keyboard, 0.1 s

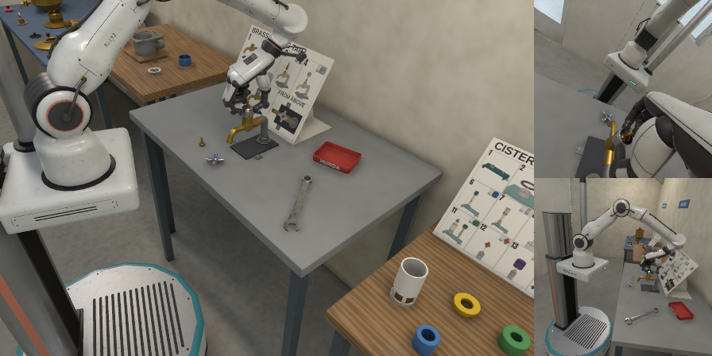R -43 596 1068, -3 100 -1, -91 -3 -41, 18, tips 24 36 155, 25 89 157, 8 61 105, -14 57 94, -30 56 84. Base. Camera 1570, 2 62 78, 100 -4 0

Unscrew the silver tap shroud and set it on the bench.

> q10 x17 thumb 0 3 -1 index 1 -2 -1 middle 1 0 -2 ring 0 -1 0 little 1 1 -2
